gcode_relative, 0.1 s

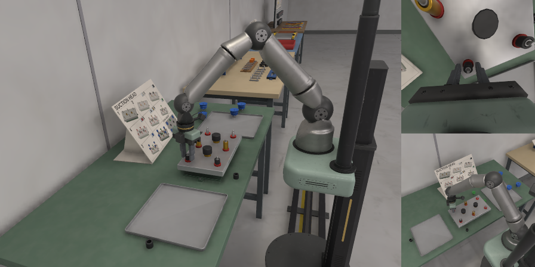R 509 242 84, 0 0 -100, -93 37 0, 34. Base. Camera 60 1218 700, 33 -84 -44, -94 -35 -5

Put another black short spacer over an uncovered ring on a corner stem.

G91 G1 X-0.1 Y0.0 Z3.9
